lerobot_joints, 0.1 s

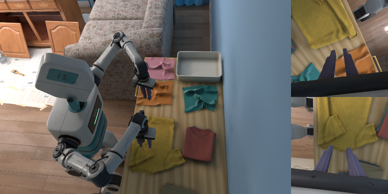R joints 119 28 -104 101 -64 86 -18, 420 -92 213, -1 0 -100, 100 -4 -1, 40. L joints 124 58 -107 118 -69 89 -51, 384 237 210, 3 -5 -100, -94 33 -4, 22. Torso joints 306. Base. Camera 656 -701 1493, -18 58 -79, 98 14 -11
{"right_j1.pos": 119.1, "right_j2.pos": 27.5, "right_j3.pos": -103.7, "right_j4.pos": 101.0, "right_j5.pos": -64.3, "right_j6.pos": 86.0, "right_j7.pos": -18.5, "right_grip.pos": 31, "left_j1.pos": 124.3, "left_j2.pos": 58.0, "left_j3.pos": -107.3, "left_j4.pos": 118.3, "left_j5.pos": -68.5, "left_j6.pos": 89.2, "left_j7.pos": -51.3, "left_grip.pos": 17, "t1.pos": 306.5, "forward.pos": 0.0, "left.pos": 0.0, "turn_left.pos": 0.0}

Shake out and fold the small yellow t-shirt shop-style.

{"right_j1.pos": 118.2, "right_j2.pos": 25.1, "right_j3.pos": -103.3, "right_j4.pos": 94.6, "right_j5.pos": -64.8, "right_j6.pos": 87.7, "right_j7.pos": -23.0, "right_grip.pos": 31, "left_j1.pos": 123.9, "left_j2.pos": 52.0, "left_j3.pos": -107.2, "left_j4.pos": 112.7, "left_j5.pos": -67.4, "left_j6.pos": 89.6, "left_j7.pos": -43.2, "left_grip.pos": 17, "t1.pos": 306.5, "forward.pos": -0.1, "left.pos": 0.0, "turn_left.pos": 0.0}
